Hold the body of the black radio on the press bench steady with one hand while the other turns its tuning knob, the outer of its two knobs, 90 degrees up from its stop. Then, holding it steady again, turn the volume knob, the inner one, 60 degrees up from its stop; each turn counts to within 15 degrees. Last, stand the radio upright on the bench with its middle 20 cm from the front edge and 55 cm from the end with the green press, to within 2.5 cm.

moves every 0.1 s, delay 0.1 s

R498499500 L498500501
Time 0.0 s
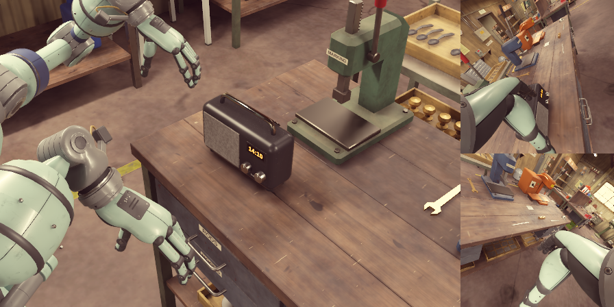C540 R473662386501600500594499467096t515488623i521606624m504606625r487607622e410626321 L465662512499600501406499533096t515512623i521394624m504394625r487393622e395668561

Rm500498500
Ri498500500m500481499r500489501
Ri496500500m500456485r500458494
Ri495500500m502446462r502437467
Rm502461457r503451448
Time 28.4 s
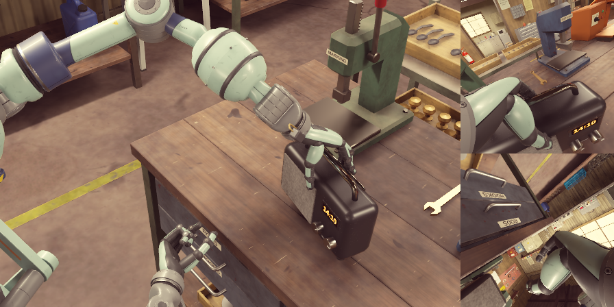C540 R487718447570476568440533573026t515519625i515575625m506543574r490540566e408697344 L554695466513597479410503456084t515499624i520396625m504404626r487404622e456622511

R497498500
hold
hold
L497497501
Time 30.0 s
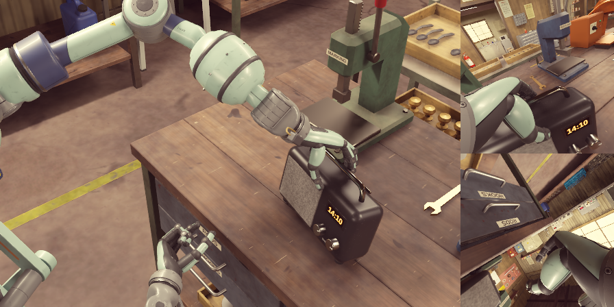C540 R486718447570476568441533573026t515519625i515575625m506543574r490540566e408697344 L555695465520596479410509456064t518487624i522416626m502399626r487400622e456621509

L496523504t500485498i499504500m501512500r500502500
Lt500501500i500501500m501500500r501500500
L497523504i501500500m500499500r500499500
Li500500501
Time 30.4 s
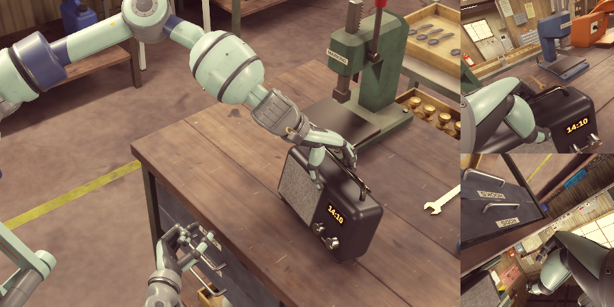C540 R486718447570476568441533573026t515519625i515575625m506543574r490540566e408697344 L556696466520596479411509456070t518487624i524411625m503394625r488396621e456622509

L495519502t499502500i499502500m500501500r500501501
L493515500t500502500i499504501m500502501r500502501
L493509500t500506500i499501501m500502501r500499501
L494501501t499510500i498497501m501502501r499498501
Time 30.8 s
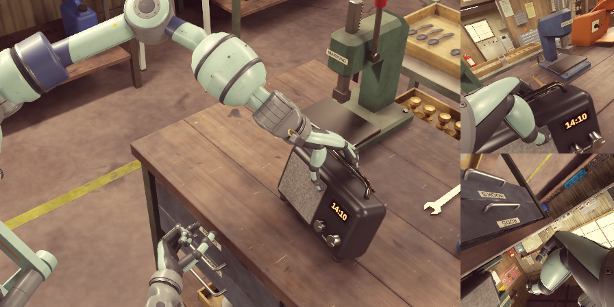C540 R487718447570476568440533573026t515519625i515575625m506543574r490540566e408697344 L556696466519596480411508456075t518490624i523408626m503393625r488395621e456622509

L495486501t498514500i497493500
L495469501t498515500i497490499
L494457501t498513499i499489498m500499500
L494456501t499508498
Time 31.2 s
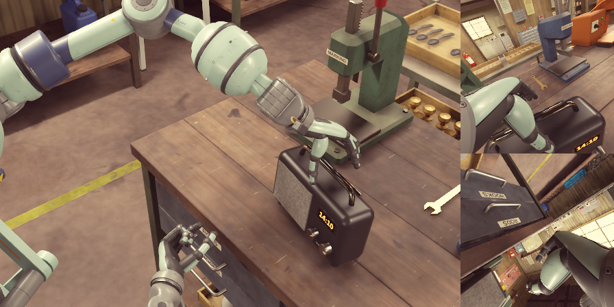C540 R487718447570476568440533573026t515519625i515575625m506543574r490540566e408697344 L555685466516596479411505456096t515509624i520397625m504394626r487393622e454617511

L496465501
L498479501t500502500
L498491501
hold
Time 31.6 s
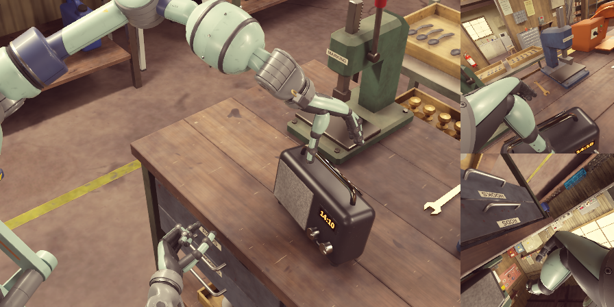C540 R487718447570476568440533573026t515519625i515575625m506543574r490540566e408697344 L554674466515597479411505456096t515513623i521395624m504394626r487393622e452613511

hold
hold
hold
hold
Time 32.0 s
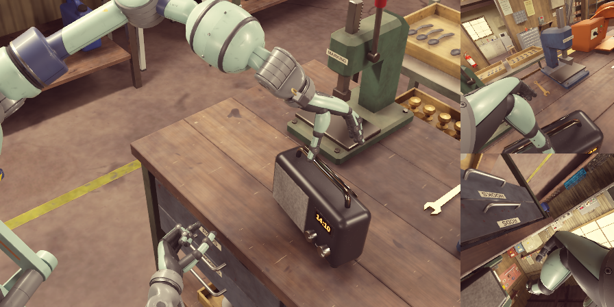C540 R487718447570476568440533573026t515519625i515575625m506543574r490540566e408697344 L554674466515597479411505456096t515513623i521395624m504394626r487393622e452613511

L498500500
L498501500
L498500501
hold
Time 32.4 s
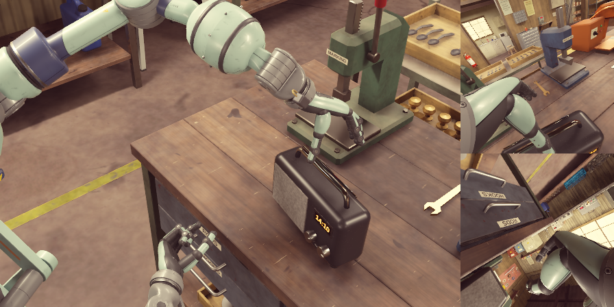C540 R487718447570476568440533573026t515519625i515575625m506543574r490540566e408697344 L554675466515597479411505456096t515513623i521395624m504394626r487393622e452613511

hold
hold
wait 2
L489500499501498502500
L481504498502496505500
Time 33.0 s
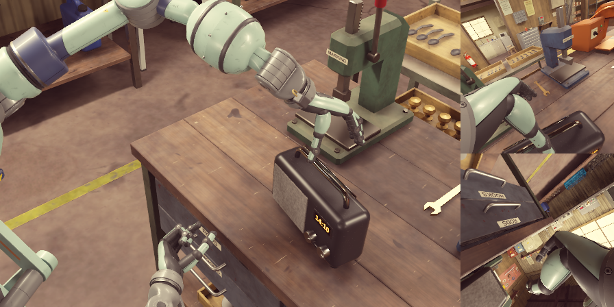C540 R487718447570476568440533573026t515519625i515575625m506543574r490540566e408697344 L553675466515597480411504455096t515513623i521395624m504394626r487393622e452612511

L482514498502497505500
L487526499501498503500
L493531500
L497530501
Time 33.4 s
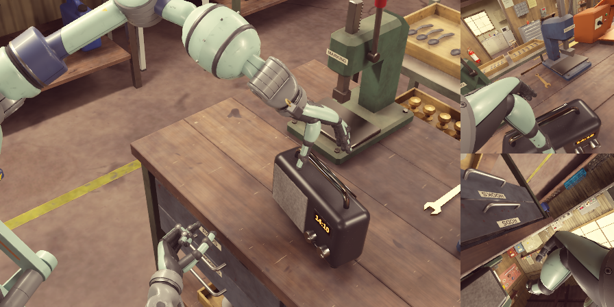C540 R487718447570476568440533573026t515519625i515575625m506543574r490540566e408697344 L548683465511598482412500452096t515513623i521395624m504394626r487393622e453614510

L498522501
L497513501
L497505501500500500500
hold
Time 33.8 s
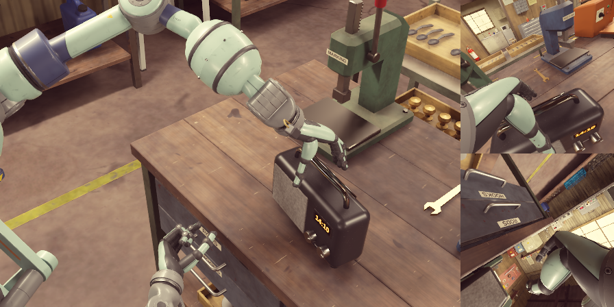C540 R487718447570476568440533573026t515519625i515575625m506543574r490540566e408697344 L548691465510598482412500452096t515513623i521395624m504394626r487393622e454616510

hold
hold
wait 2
L497497501
hold
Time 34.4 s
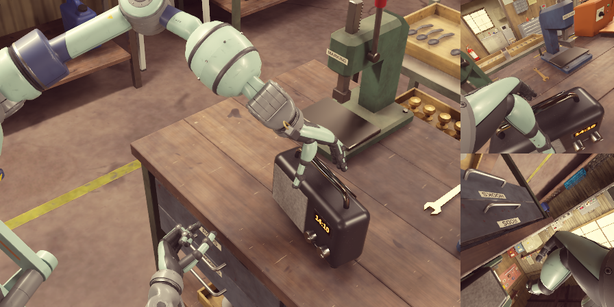C540 R487718447570476568440533573026t515519625i515575625m506543574r490540566e408697344 L548691465510598482412500452096t515513623i521395624m504394626r487393622e454616510

hold
hold
L499504500
L500508500
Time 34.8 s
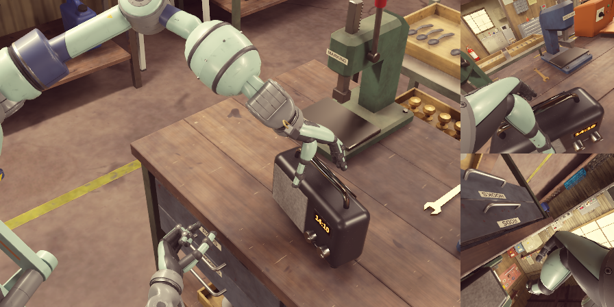C540 R487718447570476568440533573026t515519625i515575625m506543574r490540566e408697344 L548691465510598482412500452096t515513623i521395624m504394626r487393622e454616510

L500512501
L500515501
L499516501
L498513501
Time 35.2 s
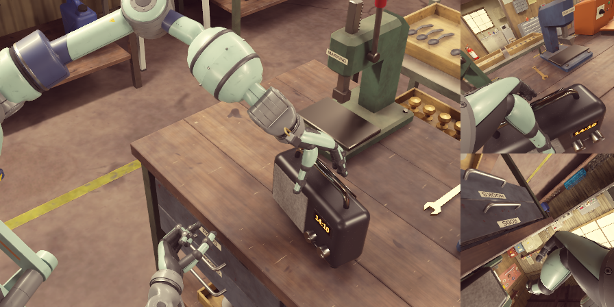C540 R487718447570476568440533573026t515519625i515575625m506543574r490540566e408697344 L549697465510598482412500452096t515513623i521395624m504394626r487393622e456619508

L497509501
L497506501
Lt500499501
hold
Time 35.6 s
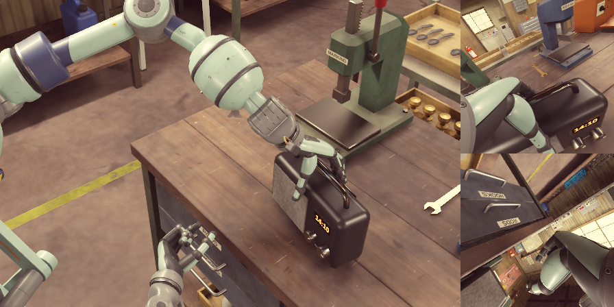C540 R487718447570476568440533573026t515519625i515575625m506543574r490540566e408697344 L549701465510598482412500452096t515514622i521393624m504394626r487393622e456620508

Lt499498501
Li500501500
Lt499497501m500502499r501502500
Lt500499500m500505499r501505500
L497500500
Lm500506500r500504500
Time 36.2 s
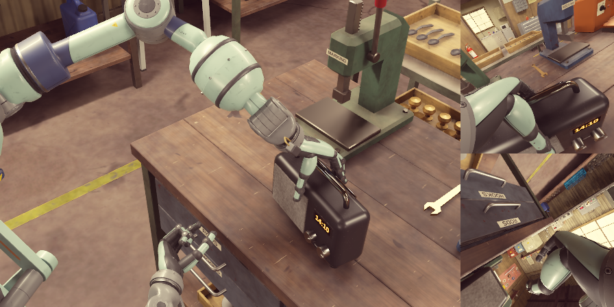C540 R487718447570476568440533573026t515519625i515575625m506543574r490540566e408697344 L549701465510598482413500452096t515512623i521395624m504397625r488397622e457620508

Lm500506501r500504500
Lm500506500
Lm500505500r500504500
Lm500505500r500504500
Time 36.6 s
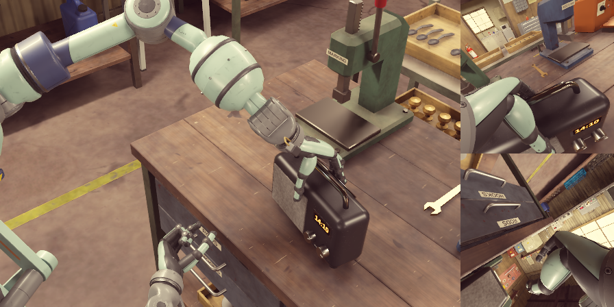C540 R487718447570476568440533573026t515519625i515575625m506543574r490540566e408697344 L549701465511598482413500452096t515512623i521396625m504405625r488402622e457620508

Lm500505500
Lt500488503i500504501m500502500r500502500
Lt500474504i500511503m500505500
Lt501461503i500517504m500509500
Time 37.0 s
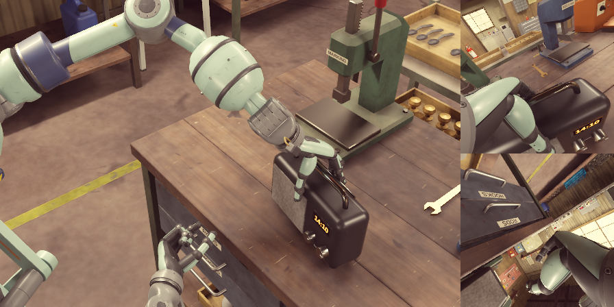C540 R487718447570476568440533573026t515519625i515575625m506543574r490540566e408697344 L549701465511598482413500452090t515507624i521398625m504406625r488405622e457620508

Lt501460501i499520504m500511499
Lm501513499r500505500
L499500501t501465500i499520503
L500496502r500506500
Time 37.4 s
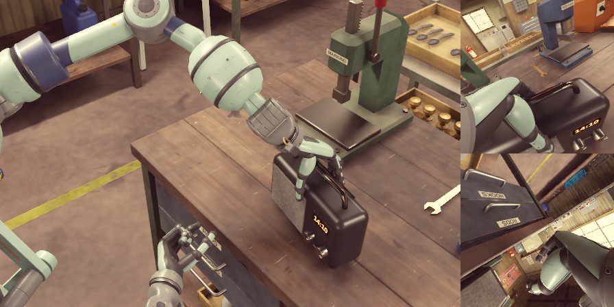C540 R487718447570476568440533573026t515519625i515575625m506543574r490540566e408697344 L549701465510598482412500452084t516503624i521401626m504407625r488406622e456620508

L502492502
L509489504i500516503m500513499r500506500
L514489505
L512491504
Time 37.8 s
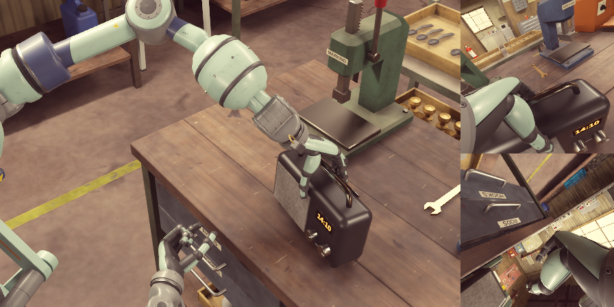C540 R487718447570476568440533573026t515519625i515575625m506543574r490540566e408697344 L553700466510598482412499452085t514503624i521401626m504407625r488407622e457621507

L507493502
L502491502
Lr500504500
hold
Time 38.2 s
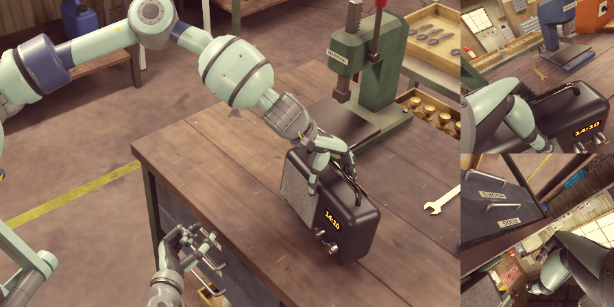C540 R487718447570476568440533573026t515519625i515575625m506543574r490540566e408697344 L556699467510598482412500452085t514503624i521401626m504407625r488407622e458622505

hold
L496495501501499499500
L496497501501499498500
L495499501501499496500
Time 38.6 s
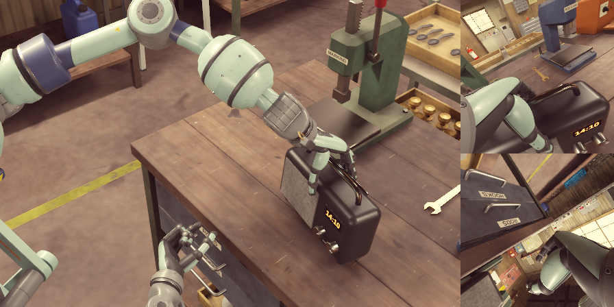C540 R487718447570476568440533573026t515519625i515575625m506543574r490540566e408697344 L556699467512598483413502451085t514503624i521401626m504407625r487407622e458622505

L495499500500499495500
L495499501500499496500t504466501i499517503e506505487
L496498501
L497497501501499499500
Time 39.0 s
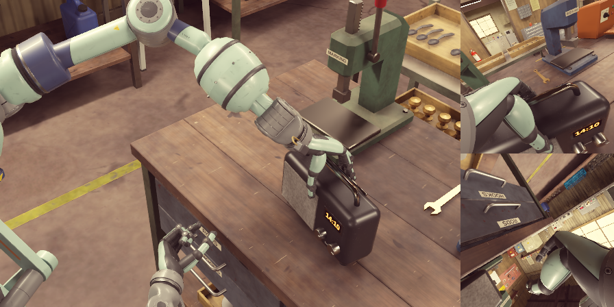C540 R487718447570476568440533573026t515519625i515575625m506543574r490540566e408697344 L555700467517597483413506450085t515504624i521401626m504408625r487407622e458621505

hold
hold
L497500500t502474502i499512503m500509500r500502500
Lt500491501i500504501m500503500r500501500
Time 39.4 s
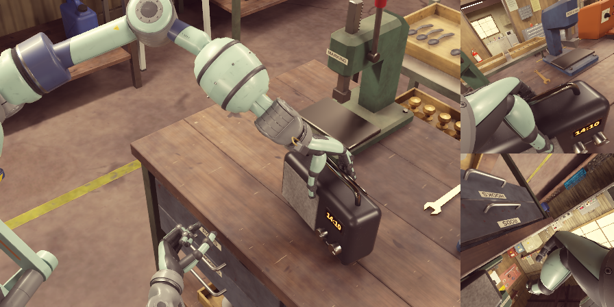C540 R487718447570476568440533573026t515519625i515575625m506543574r490540566e408697344 L556700467518597483414507450085t515504624i521400626m503408626r487407622e458621505

L497499501500500500500t499500500i501500500m500499500r500499500
Lt500501500i501500500
L498499501m500499500r500499500
L497497501t500500501i499500500m500499500r500499500
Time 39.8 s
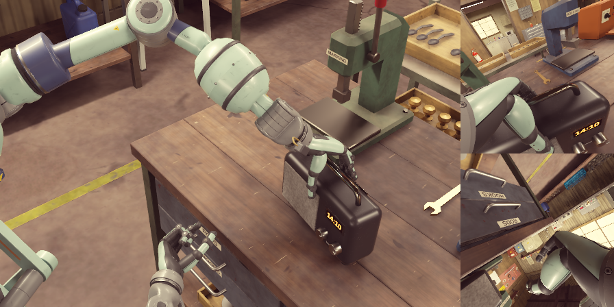C540 R487718447570476568440533573026t515519625i515575625m506543574r490540566e408697344 L556700467517597483414507450090t515507624i521399626m503406626r487406622e458621505

L497492501t500501501m500497500r500497500
L497485501t500504499i500499500m500491500r500492500
L497473501t501504499i500497499m501488500r500490500
L496463501m501492500r500491500
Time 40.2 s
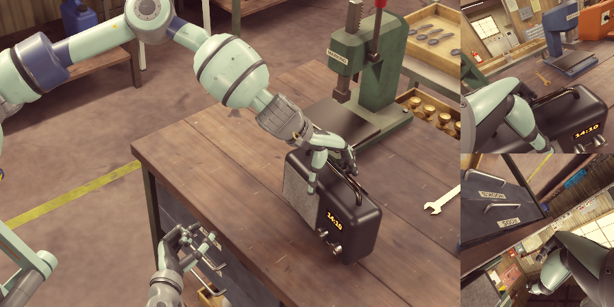C540 R487718447570476568440533573026t515519625i515575625m506543574r490540566e408697344 L556694467517597483414507450096t515511623i521398625m503397626r487398622e457618506

L496456501i500497499
L496455501i500498499
L497465500t500499500
L497478501
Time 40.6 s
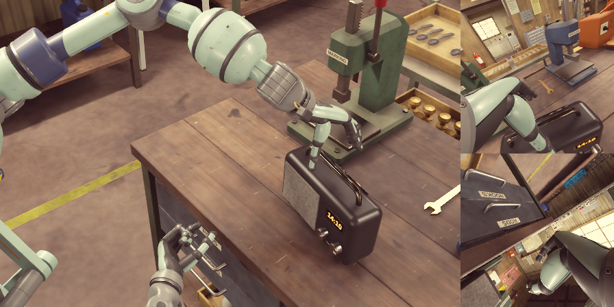C540 R487718447570476568440533573026t515519625i515575625m506543574r490540566e408697344 L555677467517597483414507450096t515512623i520398625m504394626r487393622e453611507

L498489501i501496499
hold
hold
hold
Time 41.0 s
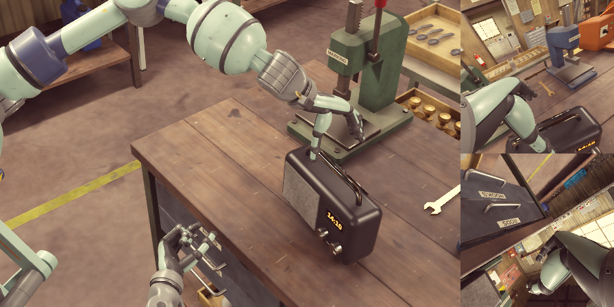C540 R487718447570476568440533573026t515519625i515575625m506543574r490540566e408697344 L555674467517597483414507450096t515512623i521395624m504394626r487393622e453610507

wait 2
L497500501
hold
L498500501
hold
